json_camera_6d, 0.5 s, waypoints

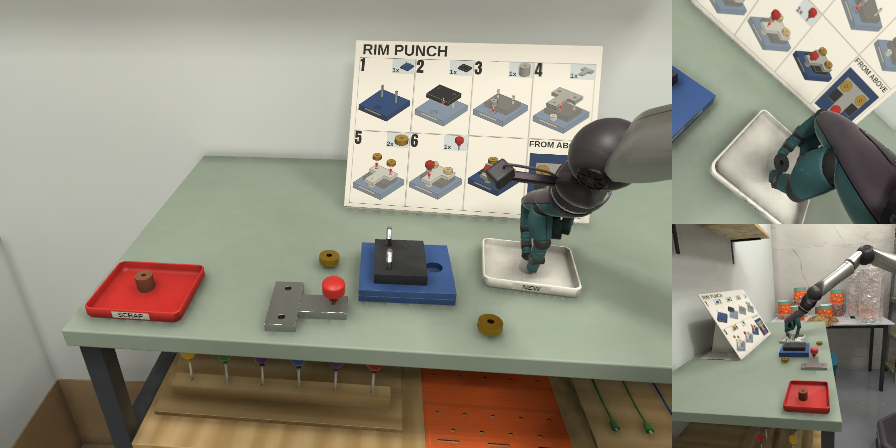R 282 48 743, 1 87 50, 8 -50 86, 8, tips 15 30 124, 15 62 126, 7 44 64, -10 41 57, -21 41 52. Camera 444, -1 -86 -50
{"arm": {"position": [0.282, 0.048, 0.743], "rotation": [-0.997, -0.033, 0.069, 0.076, -0.501, 0.862], "gripper": 0.008, "thumb": [0.015, 0.030, 0.124], "index": [0.015, 0.062, 0.126], "middle": [0.007, 0.044, 0.064], "ring": [-0.010, 0.041, 0.057], "little": [-0.021, 0.041, 0.052]}}

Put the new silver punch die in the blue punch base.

{"arm": {"position": [0.282, 0.023, 0.728], "rotation": [-0.997, -0.033, 0.069, 0.076, -0.501, 0.862], "gripper": 0.000, "thumb": [0.017, 0.045, 0.120], "index": [0.018, 0.047, 0.121], "middle": [0.007, 0.045, 0.063], "ring": [-0.010, 0.043, 0.055], "little": [-0.021, 0.041, 0.052]}}
